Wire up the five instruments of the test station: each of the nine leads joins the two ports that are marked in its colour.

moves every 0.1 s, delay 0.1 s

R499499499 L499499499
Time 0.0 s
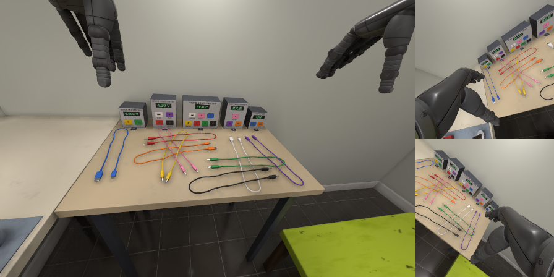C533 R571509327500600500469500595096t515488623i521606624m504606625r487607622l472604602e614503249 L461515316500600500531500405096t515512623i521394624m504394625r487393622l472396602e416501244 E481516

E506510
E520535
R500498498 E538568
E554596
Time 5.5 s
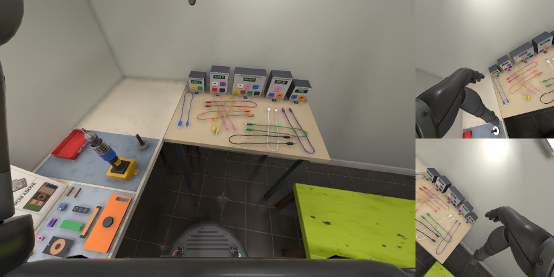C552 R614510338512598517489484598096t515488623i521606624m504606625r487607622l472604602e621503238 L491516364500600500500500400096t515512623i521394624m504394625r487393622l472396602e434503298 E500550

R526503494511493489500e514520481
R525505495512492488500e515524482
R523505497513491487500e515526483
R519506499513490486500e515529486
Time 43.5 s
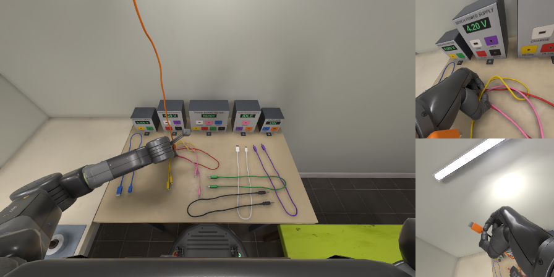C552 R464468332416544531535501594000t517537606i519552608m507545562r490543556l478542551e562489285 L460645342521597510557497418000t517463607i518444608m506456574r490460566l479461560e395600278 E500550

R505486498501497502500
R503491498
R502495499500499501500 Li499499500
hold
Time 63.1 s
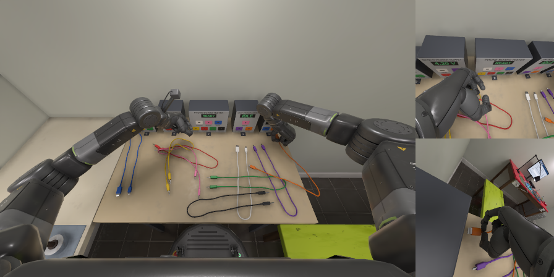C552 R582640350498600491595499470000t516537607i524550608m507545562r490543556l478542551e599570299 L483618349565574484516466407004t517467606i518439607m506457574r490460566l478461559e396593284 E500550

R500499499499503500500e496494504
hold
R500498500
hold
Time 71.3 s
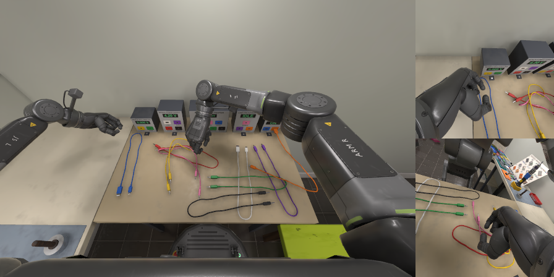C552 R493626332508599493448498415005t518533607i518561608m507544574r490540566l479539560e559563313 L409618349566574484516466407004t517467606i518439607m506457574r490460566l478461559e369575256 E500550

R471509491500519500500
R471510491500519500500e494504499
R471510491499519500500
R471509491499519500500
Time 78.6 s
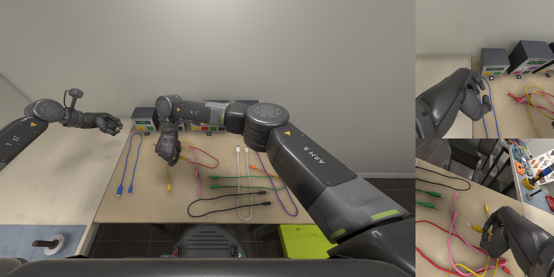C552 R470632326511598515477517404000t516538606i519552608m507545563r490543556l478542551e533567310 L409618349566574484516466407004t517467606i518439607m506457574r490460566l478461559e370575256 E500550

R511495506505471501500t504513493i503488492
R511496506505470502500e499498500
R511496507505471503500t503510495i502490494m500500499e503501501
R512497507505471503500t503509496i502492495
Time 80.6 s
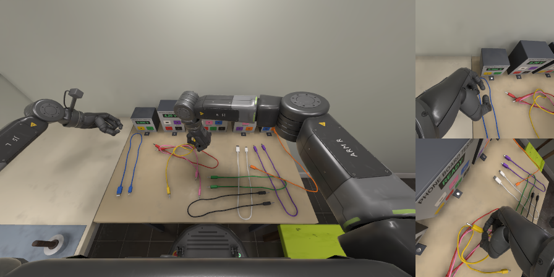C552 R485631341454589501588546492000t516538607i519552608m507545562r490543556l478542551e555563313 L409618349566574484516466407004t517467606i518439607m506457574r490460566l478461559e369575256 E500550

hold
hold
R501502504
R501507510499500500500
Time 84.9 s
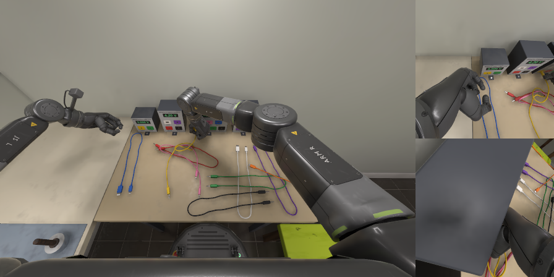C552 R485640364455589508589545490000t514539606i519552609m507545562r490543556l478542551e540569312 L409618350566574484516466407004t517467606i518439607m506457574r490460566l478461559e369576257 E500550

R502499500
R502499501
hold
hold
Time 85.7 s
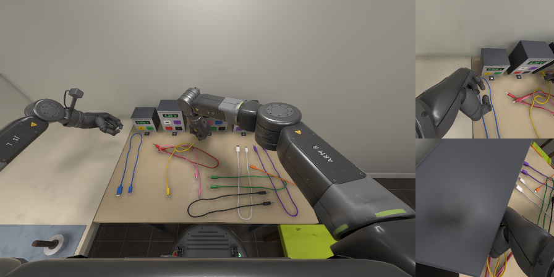C553 R485640362455589508589545490000t516538606i519554607m506544567r490541560l479540554e543569311 L409619349566574484516466407004t517467606i518439607m506457574r490460566l478461559e370576256 E500550

R503493495t502493501i499509500r500500503
R506488494t501496500i499505501m500500502r500500502l500500502
R505481491500496499500
R501477488501491496500i500499501m500499503r500500502
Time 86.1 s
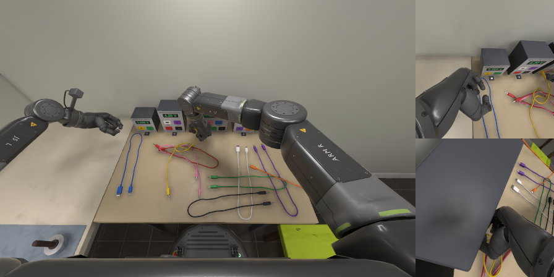C552 R486636360456589508589545492005t518532606i518562608m506543571r490540564l478540558e547567312 L409618349566574484516466407004t517467606i518439607m506457574r490460566l478461559e370575256 E500550

R488481489502483493500t499500500i500499500m500500502r500500502l500500501
R476488492503477490500m500500502e471497495
R471493493503473490500m500501502e467502493
R474496493504473492500e474504494
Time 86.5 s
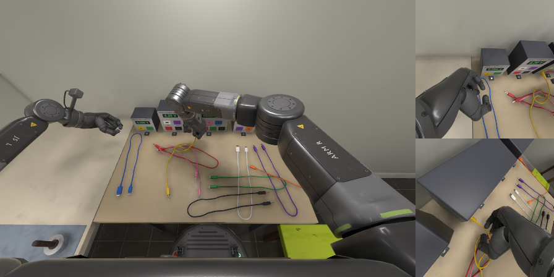C552 R479631356466594499592534521005t517532606i518561608m506543574r490540566l478540559e538564311 L409619349566574484516466407004t517467606i518439607m506457574r490460566l478461559e370576256 E500550

R479497495505472493500e482504495
R482498495505472494500e488506496
R483499496505471496500e494507497
R485500496505471497500e499505499
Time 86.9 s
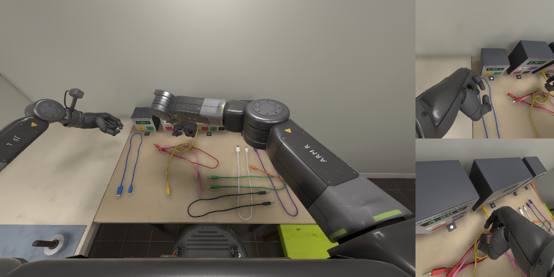C552 R471630354475597494581524554005t517532606i518561608m507544575r490540566l478540559e534565310 L410619349566574484516466407004t517467606i518439607m506457574r490460566l478461559e370576256 E500550

R486500496505471498500e502507500
R488501496504472498500e506507500
R489501497504472499500e508505501
R490501497504471500500e510508501
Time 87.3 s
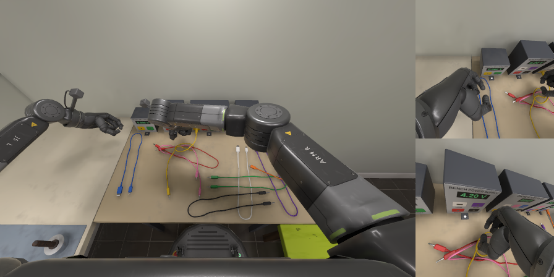C552 R466631353482598491552517584005t517532606i518561608m507544575r490540566l478540559e535568310 L410619349566574484516466407004t517467606i518439607m506457574r490460566l478461559e370576256 E500550

R490502497505471500500e511509500
R490501497505471500500e511505501
R489501497504471501500
R490501497504472501500
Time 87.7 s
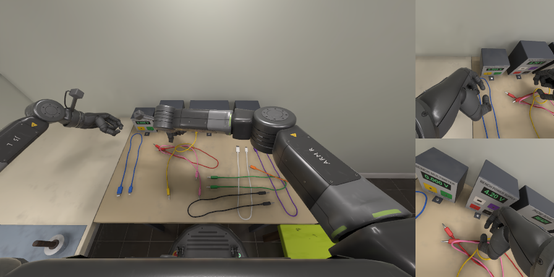C552 R460632352487599490507511599005t517532606i518561608m507544575r490540566l478540559e541571311 L409619349566574484516466407004t517467606i518439607m506457574r490460566l478461559e370576256 E500550

R491501497504475502500e510504501
R493501497503478502500e509512498
R495500497502484502500e506511498
R497499498502490501500e503505499
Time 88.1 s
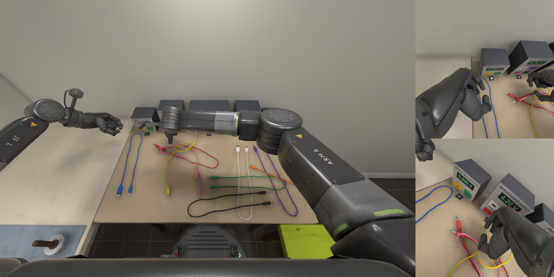C552 R457633351488599491475506597005t517532606i518561608m507544575r490540566l478540559e545574311 L409619349566574484516466407004t517467606i518439607m506457574r490460566l478461559e370576256 E500550

hold
R500499499500499500500
hold
hold
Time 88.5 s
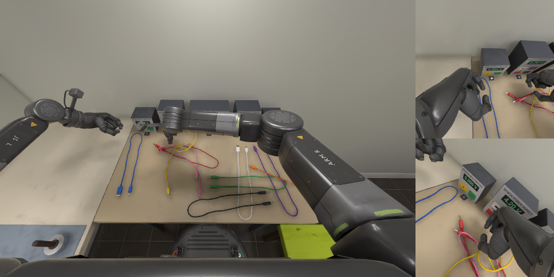C552 R456633351489599491471505596005t517532606i518561608m507544575r490540566l478540559e546574311 L409618349566574484516466407004t517467606i518439607m506457574r490460566l478461559e370576256 E500550

hold
Le498493500
Le496486501
Le496483501
Le497485501
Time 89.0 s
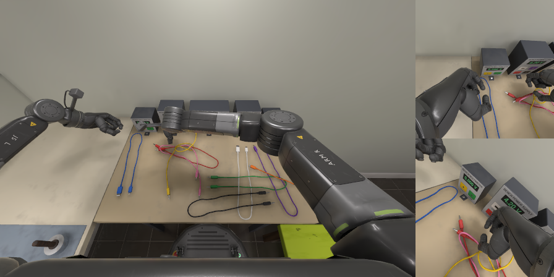C552 R456633351489599491471505596005t517532606i518561608m507544575r490540566l478540559e546574310 L409619349566574484516466407004t517467606i518439607m506457574r490460566l478461559e368571256 E500550

Le497485502
Le498488503
Le498487502
Le498486501
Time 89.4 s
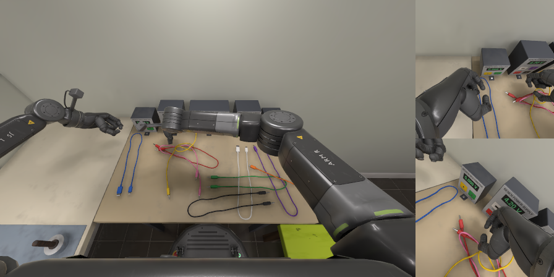C552 R456633351489599491471505596005t517532606i518561608m507544575r490540566l478540559e546574310 L409619349566574484516466407004t517467606i518439607m506457574r490460566l478461559e367565257 E500550

Le499489503
Le499488501
hold
Le500493503
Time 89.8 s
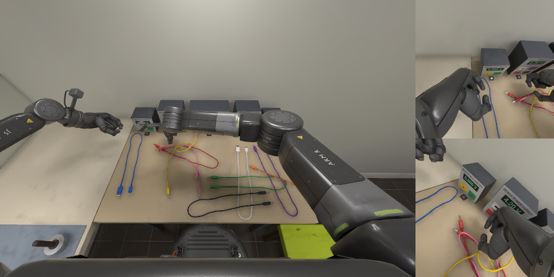C552 R456633351488599491471505596005t517532606i518561608m507544575r490540566l478540559e546574310 L409619349566574484516466407004t517467606i518439607m506457574r490460566l478461559e367561258 E500550

hold
hold
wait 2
R503499499 L503498499 B500500501
R506499500 L506498501 B500501503
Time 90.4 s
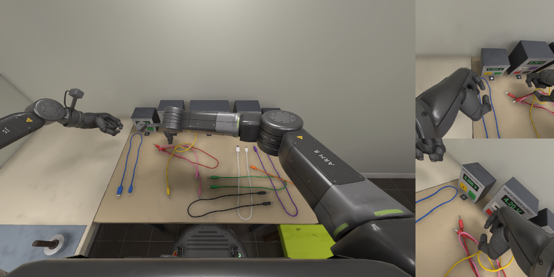C552 R456633351489599491471505596005t517532606i518561608m507544575r490540566l478540559e546574310 L409619349566574484516466407004t517467606i518439607m506457574r490460566l478461559e367560258 E500550

R509499501500501500500 L509498503500501500500 B501502506
R512499501500502500500 L512499504500502500500 B501504508
R515499501500503500500 L514499505500503500500 B501505511
R517499501500503500500 L517499506500503500500 B501505513
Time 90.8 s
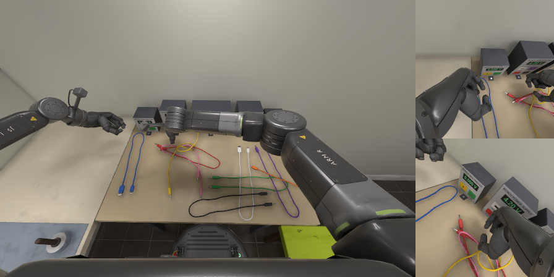C552 R459633352488599491472505596005t517532606i518561608m507544575r490540566l478540559e548574311 L412619351565574483515466407004t517467606i518439607m506457574r490460566l478461559e367560260 E500550

R520498501500503500500 L520498506500503501500 B502506516
R524498502500503501500 L524498507500503501500 B502507518
R526499502500504500500 L526499508500504500500 B502507519
R526499501500504500500 L527499508500504500500 B501508520
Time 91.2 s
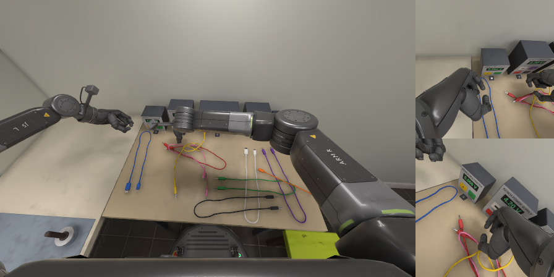C552 R468633353487599492477505597005t517532606i518561608m507544575r490540566l478540559e557574312 L421619354564574479510465407004t517467606i518439607m506457574r490460566l478461559e370562266 E500550

R528499501500504500500 L530498508501504500500 B502509522
R529499500500504500500 L530498508501504500500 B502509523
R530499500500505500500 L531499508500505500500 B502509523
R532499500500505500500 L532498508500505500500 B502509523
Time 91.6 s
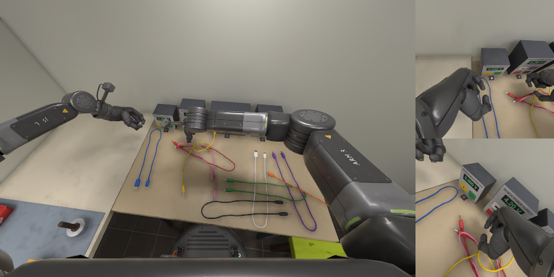C552 R478633353487599493483505598005t517532606i518561608m507544575r490540566l478540559e565574311 L432619357563574476505466406004t517467606i518439607m506457574r490460566l478461559e374563273 E500550

R532499499500505500500 L532498507500505500500e513500519 B502509523
R531499498500504500500 L532499506500504500500 B502509524
R530499498500504500500 L532499505500504500500 B502509523
R528499498500504500500 L529499505501504500500 B502508522
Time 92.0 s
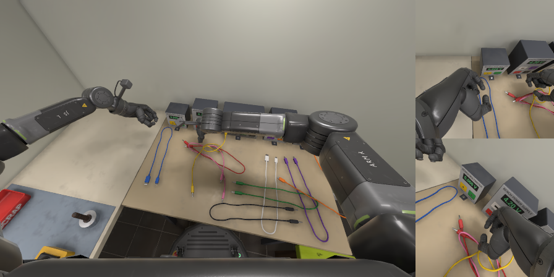C552 R493633353486599494490505599005t517532606i518561608m507544575r490540566l478540559e578573309 L446619361561574471497466406004t517467606i518439607m506457574r490460566l478461559e380564282 E500550

R526499497500504500500 L528498505501504500500 B502508521
R525499497500504500500 L527498504500504500500 B502508520
R523499497500504500500 L525499502500504500500 B502507518
R521499497499503500500 L522499502500503500500 B501506516
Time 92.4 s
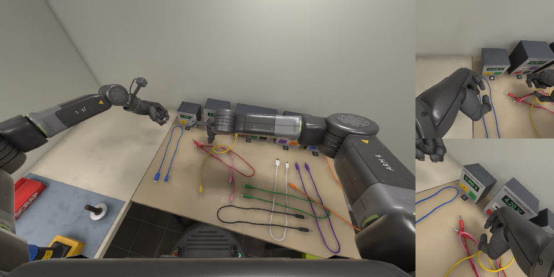C552 R503633353486599495497505600005t517532606i518561608m507544575r490540566l478540559e586572306 L458618363559574468491466406004t517467606i518439607m506457574r490460566l478461559e386565288 E500550

R518499496499503500500 L519499501500502500500 B501505513
R515498497 L516498500500502500500 B501504511
R512499498500502500500 L512498500500502500500 B501503509
R509499499 L509499501 B501503507
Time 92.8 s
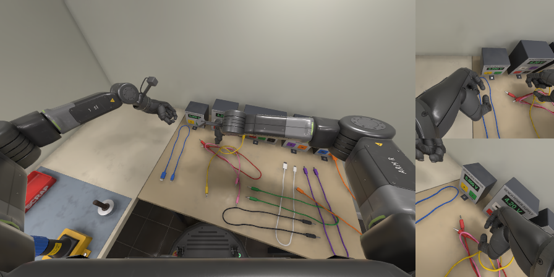C552 R510633352486599494500506600005t517532606i518561608m507544575r490540566l478540559e591572303 L464619363558574466489466407004t517467606i518439607m506457574r490460566l478461559e389566292 E500550

R505499498 L506499500
R502499498
hold
hold
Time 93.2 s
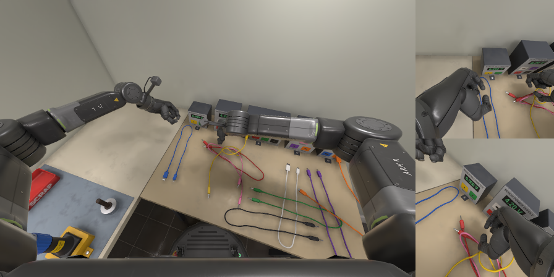C552 R512633351486599495501506600005t517532606i518561608m507544575r490540566l478540559e593572302 L467619364558574465487466407004t517467606i518439607m506457574r490460566l478461559e391566293 E500550

hold
hold
R498501499
R495504499500501500500
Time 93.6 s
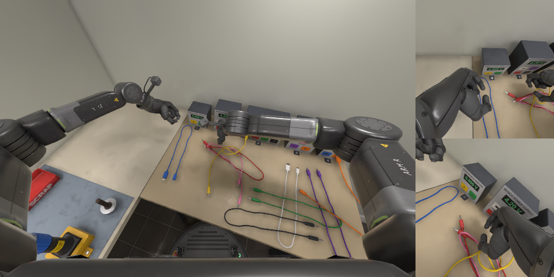C552 R512633351486599495501506600005t517532606i518561608m507544575r490540566l478540559e593572302 L466619364558574465488466407004t517467606i518439607m506457574r490460566l478461559e391566293 E500550

R493507499
R491509500500501500500
R490510500501501500500
R491511499501501500500
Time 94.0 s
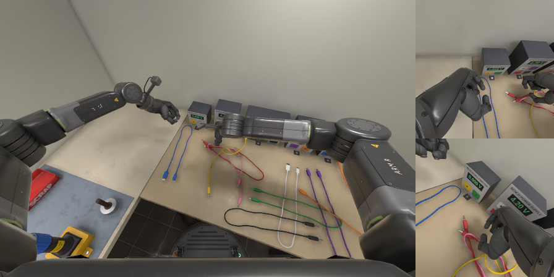C552 R508637351486599495502506600005t517532606i518561608m507544575r490540566l478540559e588575303 L466619364558574465488466407004t517467606i518439607m506457574r490460566l478461559e391566293 E500550

R496512499
R499513498500501500500
R500510494
R500506489
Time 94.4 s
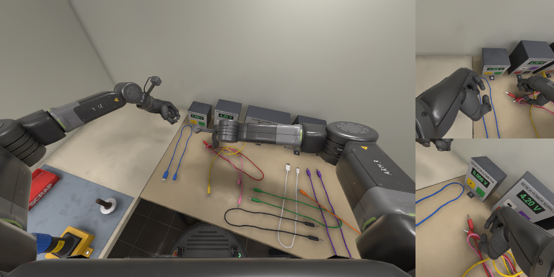C552 R506643351486599495504505600005t517532606i518561608m507544575r490540566l478540559e586578303 L467619364558574465488466407004t517467606i518439607m506457574r490460566l478461559e391566293 E500550

R500504488
R501505490
R501505494t501500500
R501503498
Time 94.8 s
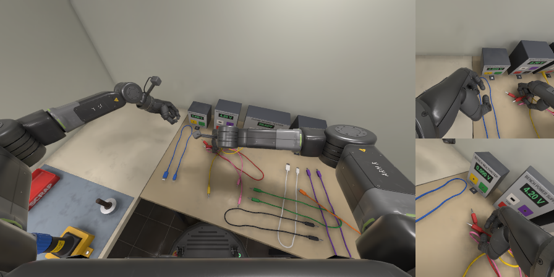C552 R506645347486599495504505600005t517532606i518561608m507544575r490540566l478540559e587579303 L466619364558574465488466407004t517467606i518439607m506457574r490460566l478461559e391566293 E500550

R500501499
R500500499
hold
hold
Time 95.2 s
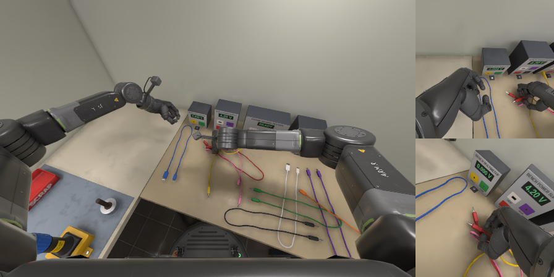C552 R506645347486599495504505600005t518533606i518561608m507544575r490540566l478540559e587579302 L466619364558574465488466407004t517467606i518439607m506457574r490460566l478461559e391566293 E500550

Rt500505500i501495500
hold
Ri500495500
Ri500495500
